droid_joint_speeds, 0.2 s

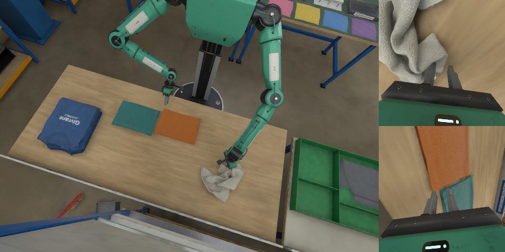R joints 42 46 -107 115 -7 -69 14, 407 -196 888, 58 1 -81, 81 1 58, 23. L joints 54 27 -86 43 72 -56 -39, 688 331 830, 7 3 -100, -87 -49 -7, 28. Torso joints 891. Base. Camera 1034 64 2123, -38 -4 -93, -28 96 8

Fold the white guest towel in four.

[0.00, 0.00, 0.00, 0.00, 0.00, 0.00, 0.00, 0.79, -0.03, -0.11, 0.04, -0.22, 0.05, 0.03, -0.19, 0.75, 0.000, 0.000, 0.000, 0.00]
